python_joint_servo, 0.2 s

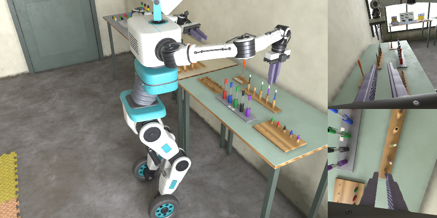R joints 104 38 -106 66 104 -88 107, 575 -299 165, -1 1 -100, 99 16 -1, 20. L joints 68 83 -79 97 -14 63 -95, 448 250 243, 20 -95 -24, -98 -21 0, 26. Torso joints 334. Base. Camera -386 -1405 890, 26 80 -54, 94 -34 -4
right.servo_j([1.807, 0.663, -1.852, 1.157, 1.806, -1.531, 1.874])
right.gripper.move(0.020)
left.servo_j([1.189, 1.447, -1.378, 1.687, -0.253, 1.094, -1.651])
left.gripper.move(0.026)
torso.move(0.334)
base.move(0.000, 0.000, 0.000)

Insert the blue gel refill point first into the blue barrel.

right.servo_j([1.737, 0.635, -1.853, 1.047, 1.778, -1.483, 1.795])
left.servo_j([1.188, 1.447, -1.378, 1.686, -0.252, 1.096, -1.652])
